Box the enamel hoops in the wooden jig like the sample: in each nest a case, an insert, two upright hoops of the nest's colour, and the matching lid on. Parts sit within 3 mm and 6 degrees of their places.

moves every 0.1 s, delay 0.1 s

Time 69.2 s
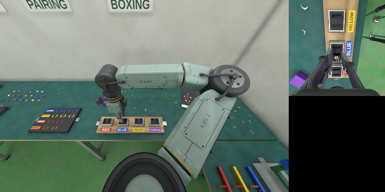C545 R468610320500600500501500400023e558547309 E500545

R500509500
R500505500
R500504500
R500503500
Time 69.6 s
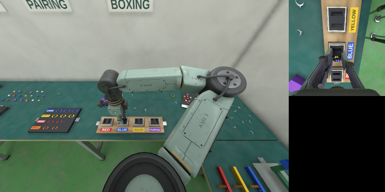C545 R468614320500600500501500400023e558549310 E500545

hold
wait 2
R500500500500500500509
hold
hold
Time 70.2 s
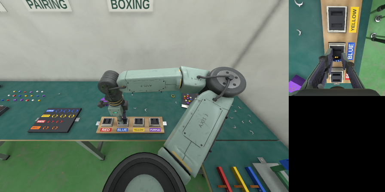C545 R468615320500600500501500400023e558549310 E500545

hold
R502494501
R506484502
R518481506500499499500
